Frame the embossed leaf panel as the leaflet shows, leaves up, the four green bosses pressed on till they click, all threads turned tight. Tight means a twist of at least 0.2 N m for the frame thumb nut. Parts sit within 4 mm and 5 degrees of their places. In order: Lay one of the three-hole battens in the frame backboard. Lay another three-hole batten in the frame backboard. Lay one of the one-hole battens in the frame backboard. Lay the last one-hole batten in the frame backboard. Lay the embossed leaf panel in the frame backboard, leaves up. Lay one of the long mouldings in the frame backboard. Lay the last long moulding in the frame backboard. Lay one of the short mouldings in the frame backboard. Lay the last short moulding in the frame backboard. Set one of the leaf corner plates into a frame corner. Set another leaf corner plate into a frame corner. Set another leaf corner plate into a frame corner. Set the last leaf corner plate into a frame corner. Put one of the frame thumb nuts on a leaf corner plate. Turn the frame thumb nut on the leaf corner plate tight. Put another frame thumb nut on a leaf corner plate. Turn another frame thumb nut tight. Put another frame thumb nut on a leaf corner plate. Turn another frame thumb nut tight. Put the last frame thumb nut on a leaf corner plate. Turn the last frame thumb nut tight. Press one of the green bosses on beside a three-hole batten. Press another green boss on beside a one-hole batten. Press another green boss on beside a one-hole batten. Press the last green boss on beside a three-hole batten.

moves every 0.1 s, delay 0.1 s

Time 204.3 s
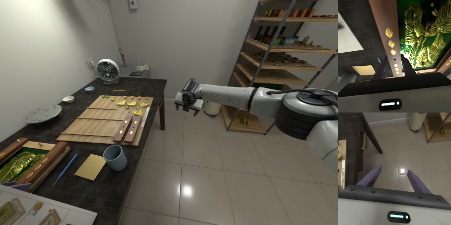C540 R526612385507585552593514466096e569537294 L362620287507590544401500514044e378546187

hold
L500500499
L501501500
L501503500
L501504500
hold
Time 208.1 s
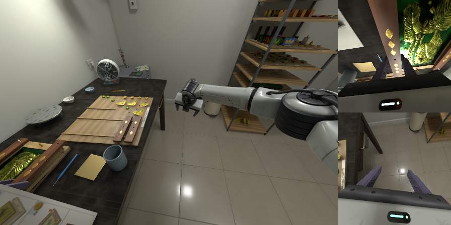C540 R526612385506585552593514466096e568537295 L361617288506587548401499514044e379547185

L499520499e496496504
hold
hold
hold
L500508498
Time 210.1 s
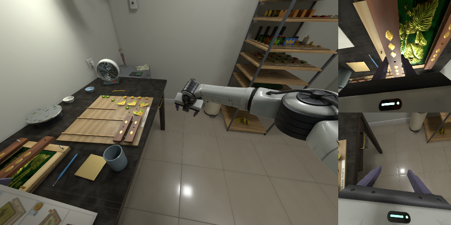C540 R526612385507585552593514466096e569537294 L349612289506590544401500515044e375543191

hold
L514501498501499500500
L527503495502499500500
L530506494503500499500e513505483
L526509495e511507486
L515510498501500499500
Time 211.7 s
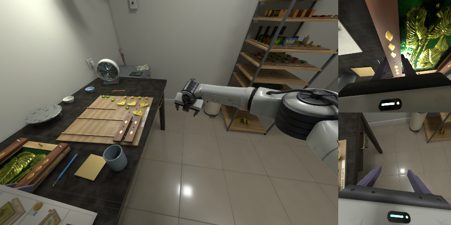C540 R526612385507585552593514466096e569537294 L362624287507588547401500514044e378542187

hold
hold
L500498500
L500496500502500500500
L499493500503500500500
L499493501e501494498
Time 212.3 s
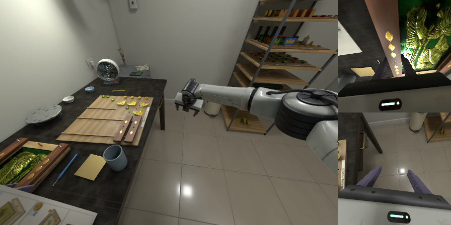C540 R526612385507585552593514466096e569537294 L362623287507587548401500514044e379542185

L499497501501500499500e498492502
L499500501e498491501
L499500500
L499500499500500501500
L500500499
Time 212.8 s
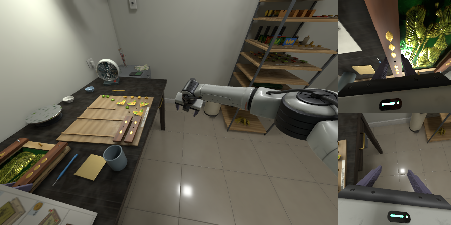C540 R526612385507585552593514466096e569537294 L362622287508586550401501514044e378539186

L501500499
hold
L501500500
L501500501
hold
L500500501
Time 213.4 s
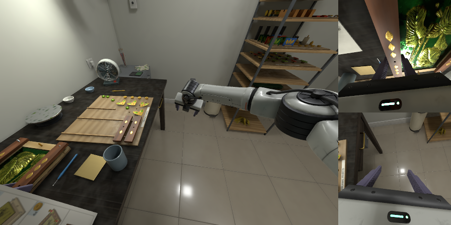C540 R526612385507585552593514466096e569537294 L362623287507587550401500514044e378539186

L499500501
hold
L499500500
L499500499
hold
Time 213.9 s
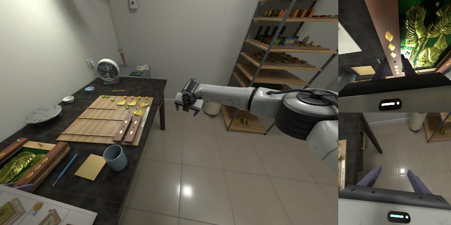C540 R526612385507585552593514466096e569537294 L362623288507586550401500514044e378539186

L500501499
L500502500
L501503500
L501503500
L500503500
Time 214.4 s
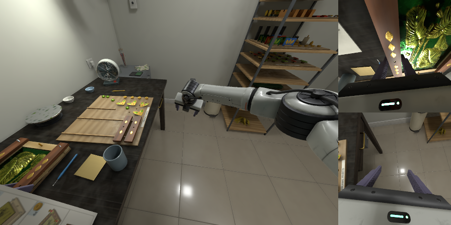C540 R526612385507585552593514466096e569537294 L362624287507587549401500514044e377539187

hold
hold
L500498500502500500500
L500495500
L501494501502500499500
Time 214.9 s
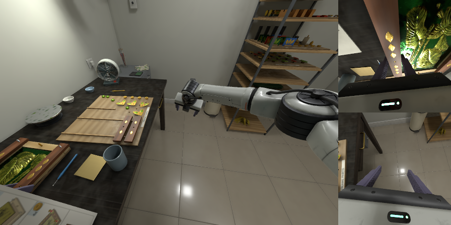C540 R526612385507585552593514466096e569537294 L362623287507586550401500514044e378539186

L501494501502500499500
L499497500
L498500500
L499501501
L500500502
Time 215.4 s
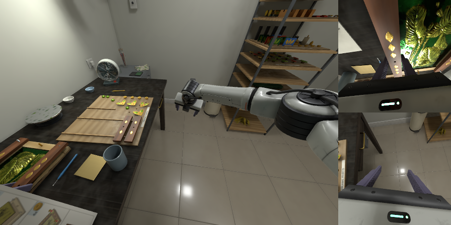C540 R526612385507585552593514466096e569537294 L362622288508585552401500514044e378540185

L501500501
L502500500
L502500499
L501500499e499494501
L500500498e498491502
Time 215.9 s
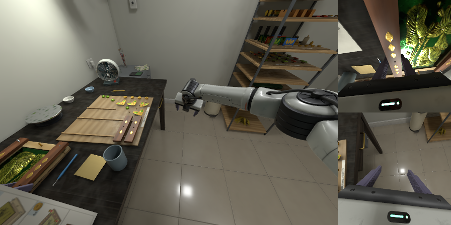C540 R526612385507585552593514466096e569537294 L362622287507585552401500514044e378539185

L499500498e499493502
L498500499e499497502
L498501500e499498501
L499500501e499498501
L499500502e499501501
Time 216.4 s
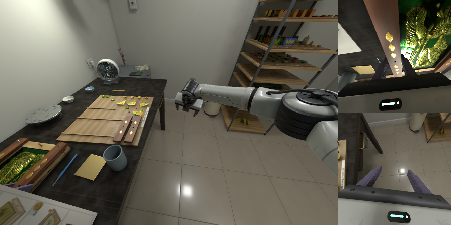C540 R526612385507585552593514466096e569537294 L362623287508585552401500514044e378536186

L500500502e499502501
Le500499500
L500500500
L500501499
L500503499
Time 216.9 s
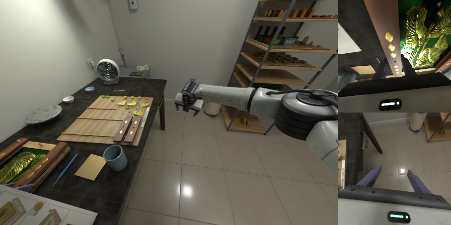C540 R526612385507585552593514466096e569537294 L362623288507585552401500514044e377537187

L500504500
L500503500
hold
hold
L501498500
L501495500502500500500
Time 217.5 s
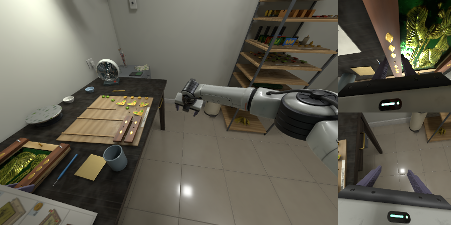C540 R526612385507585552593514466096e569537294 L362624287507586551401500514044e377537187

L500493501503500500500
L500494501
hold
L499500500
hold
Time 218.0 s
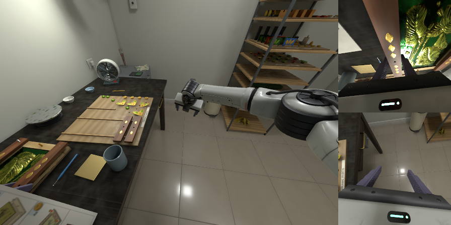C540 R526612385507585552593514466096e569537294 L362622288507584553401500514044e378537185

L500500499
L500500499
hold
L501500500
hold
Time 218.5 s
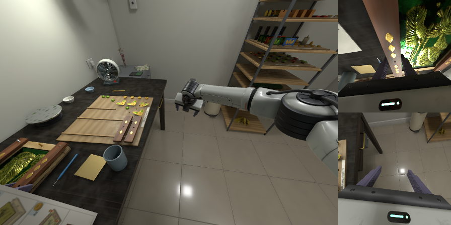C540 R526612385507585552593514466096e569537294 L362623287507584553401500514044e378537185

L501500501
hold
L500501501
hold
L499500500
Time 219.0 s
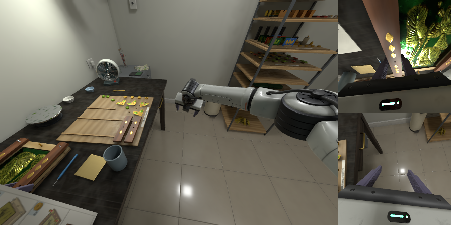C540 R526612385507585552593514466096e569537294 L362623288507584553401500514044e378537186

hold
L499500499
hold
L500500500
L501501500
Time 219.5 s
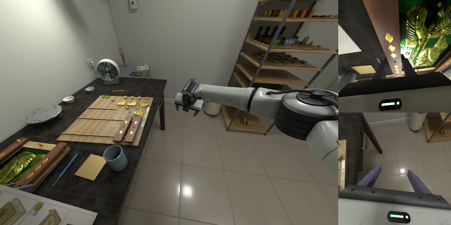C540 R526612385507585552593514466096e569537294 L362623288508584553401500514044e378537186

L501503500
L500504500
hold
hold
hold
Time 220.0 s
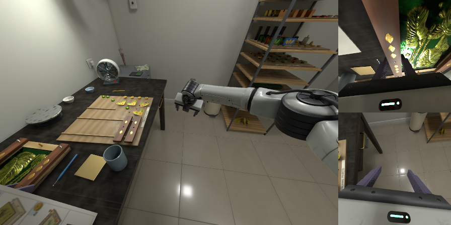C540 R526612385507585552593514466096e569537294 L362624287507585553401500514044e378537186

L500494500502500500500
L500488500
L501483501
L501481501501500499500
L500480500
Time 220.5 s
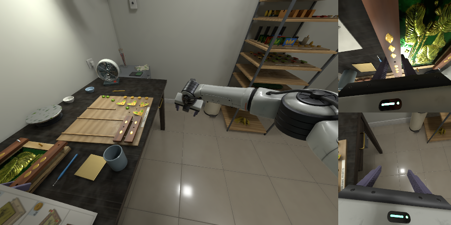C540 R526612385507585552593514466096e569537294 L362618288508584554401500514044e379536184

L499481501501500500500
L492488507
L485495513e491507510
L481498516
L481498517
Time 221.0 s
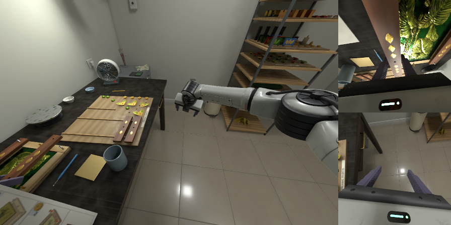C540 R526613385507585552593514466096e569537294 L356613292508583555401500514044e377537187

L483498515
L485498512
L491498507
hold
hold
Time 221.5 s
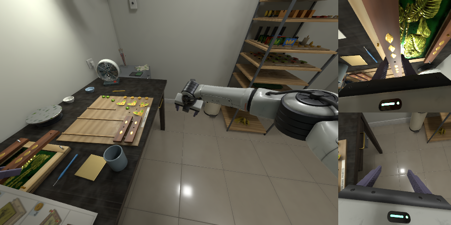C540 R526613385507585552593514466096e569537294 L350612298508583555401500514044e373538193

hold
L500500500
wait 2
L511501490
L522503481
L526506477
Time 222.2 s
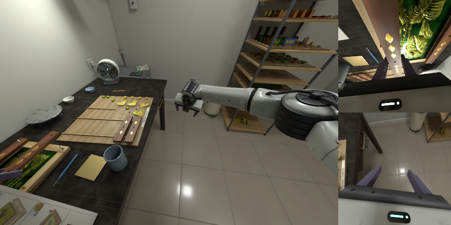C540 R526613385507585552593514466096e569537294 L355613294507583555401500514044e376537189

L525510479
L515511487
L505511495
L500510500
L500509501
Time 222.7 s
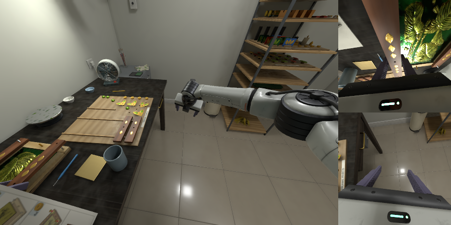C540 R526613385507585552593514466096e569537294 L362618288508583555401500514044e380536183

L500509500
L500511499e497499504
L500512501e495498507
L500510500e496496505
L500507500e497498504
